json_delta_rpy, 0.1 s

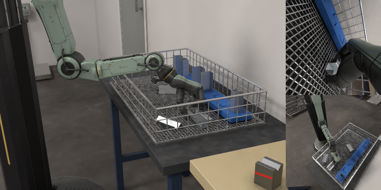R 656 -16 33, 24 -46 -86, 89 45 0, 23, tips 20 25 149, 20 83 150, 7 52 89, -13 48 80. Base. Camera 709 -1371 644, -17 92 -36, 98 17 -4

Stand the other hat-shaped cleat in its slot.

{"arm": {"grip": 0.04, "thumb": {"thumb_x": 0.0, "thumb_y": 2.2, "thumb_z": -0.1}}}
